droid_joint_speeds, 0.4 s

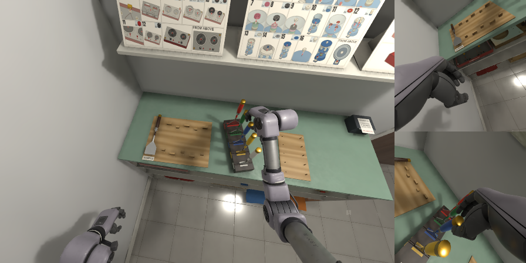R joints 17 10 101 15 -81 -8, 560 -312 325, 0 -2 -100, 98 17 -1, 31, tips 15 24 124, 23 70 125, 5 70 125, -11 40 66, -27 38 59. L joints -50 28 132 11 -55 20, 195 337 214, -21 -1 -98, -98 4 21, 26, tips 15 -26 124, 22 -68 126, 5 -68 126, -11 -40 66, -27 -38 59. Torso joints 761. Base. Camera 222 -7 993, 44 -5 -90, -11 -99 0

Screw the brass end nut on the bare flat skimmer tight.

[0.47, 0.33, -0.65, 1.37, -0.60, -1.97, 0.68, 0.000, 0.000, 0.000, 0.000, 0.000, 0.000, 0.000, 0.000, 0.000, 0.000, 0.000, 0.000, 0.000, 0.000, 0.000, 0.00, 0.01, 0.00, 0.00, 0.00, 0.01, 0.72, 0.000, 0.000, 0.000, 0.000, 0.000, 0.000, 0.000, 0.000, 0.000, 0.000, 0.000, 0.000, 0.000, 0.000, 0.000, 0.000, 0.000, 0.000, 0.000]
